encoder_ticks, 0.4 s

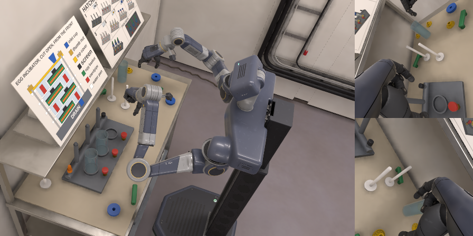R joints 59 80 -54 96 72 -89 0, 529 -291 1087, 7 -12 -99, 91 43 2, 47, tips 15 5 124, 15 89 125, 7 44 74, -10 40 66, -22 39 59. L joints 23 85 -54 98 69 -91 5, 492 24 1114, 20 11 -97, -54 84 -2, 42, tips 15 -7 124, 15 -86 125, 6 -43 74, -9 -40 66, -21 -39 59. Torso joints 556. Base. Camera 185 1097 2344, 6 -66 -75, -94 -28 17
2714,2960,1435,3138,2862,1035,2050,47,15,5,124,15,89,125,7,44,74,-10,40,66,-22,39,59,2311,3015,1438,3166,2837,1010,2102,42,15,-7,124,15,-86,125,6,-43,74,-9,-40,66,-21,-39,59,556,0,0,2048

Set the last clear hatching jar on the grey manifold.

2656,2935,1357,2996,2756,1199,1851,47,15,4,124,15,90,125,7,44,74,-10,40,66,-21,39,59,2476,2970,1496,3238,2898,969,2038,42,15,-8,124,15,-85,125,6,-43,74,-9,-40,66,-21,-39,59,557,0,0,2048
